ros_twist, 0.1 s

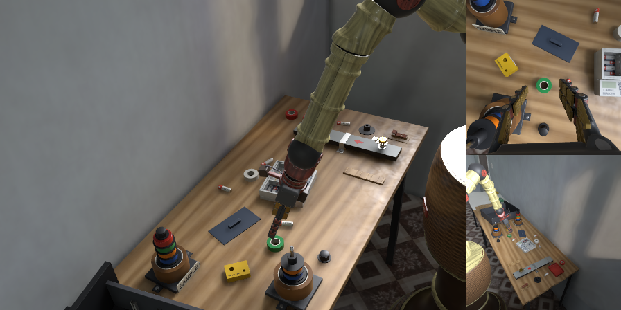R 619 114 104, 30 -6 -95, -20 -98 0, 71. Base. Camera 489 1043 1082, 19 -77 -61, -98 -15 -11

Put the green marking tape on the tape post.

twist: {linear: {x: -0.004, y: -0.001, z: -0.110}, angular: {x: 0.00, y: 0.00, z: 0.00}}
gripper: {position: 0.071}
cmd_vel: {linear: {x: 0.000, y: 0.000}, angular: {z: 0.00}}
